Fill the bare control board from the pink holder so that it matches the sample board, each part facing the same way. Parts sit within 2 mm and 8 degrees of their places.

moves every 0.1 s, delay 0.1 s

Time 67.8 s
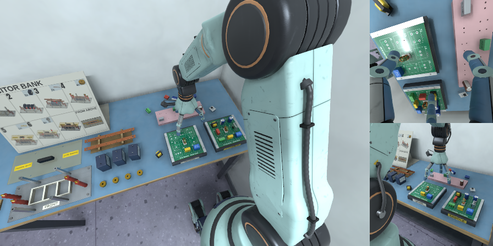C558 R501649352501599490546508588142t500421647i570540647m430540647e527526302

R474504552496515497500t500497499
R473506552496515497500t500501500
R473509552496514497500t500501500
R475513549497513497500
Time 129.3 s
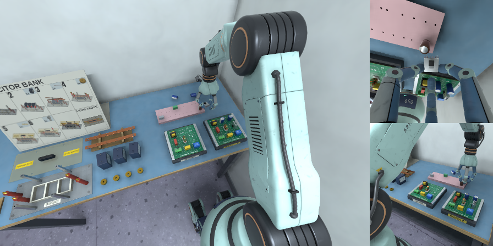C558 R530653375509596475600492504029t500476646i520512645m482510645e536542321

R462501483481508490500
R462505483481508489500
R462510483481508489500
R466516485483507490500
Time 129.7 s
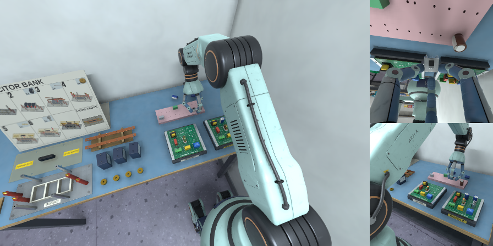C558 R514653367518583448597477496029t500476646i520512645m482510645e525558328

R471521487486505491500
R480520490490504494500
R489515494494502497500
R496508498497501499500
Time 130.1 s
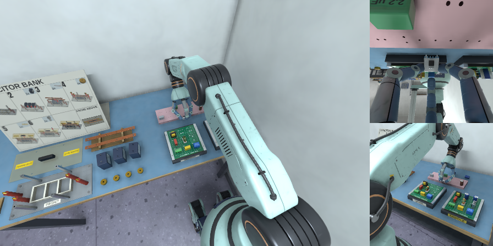C558 R502659361523568431593464495029t500476646i520512645m482510645e516579332

R499504499
hold
hold
hold
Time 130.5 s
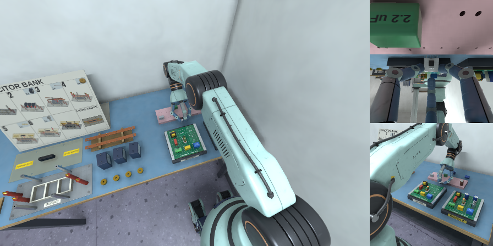C558 R500662361523566429593463495029t500476646i520512645m482510645e516583332

hold
R500502502502500500500i499497500
R501503504504500501500
R501502503m499500501
R500501503
R499500503
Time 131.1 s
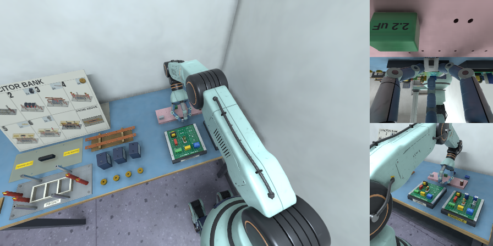C558 R501663362522569431593464494030t500476646i520512646m482511645e516582332

R499500503
R499500502
R499499502
R499498502i498498499
